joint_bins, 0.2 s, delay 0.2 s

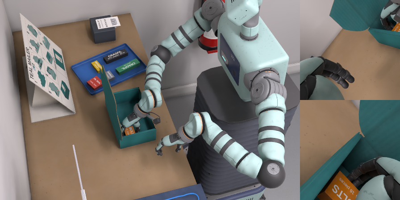R joints 59 12 -54 85 47 -104 99, 532 40 820, -1 0 -100, 100 1 -1, 49, tips 12 8 105, 18 70 105, 3 70 105. L joints 40 77 -34 136 75 -86 83, 432 239 932, 0 0 -100, -98 18 0, 50, tips 13 -9 104, 18 -70 106, 3 -71 105. Torso joints 229. Base. Camera 792 1074 2307, -20 -61 -77, -96 29 2

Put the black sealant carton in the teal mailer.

135 127 144 141 148 96 136 156 128 128 128 128 128 128 128 129 128 128 128 128 128 128 128 128 158 128 128 128 128 128 128 128 128 128 128 128 128 128
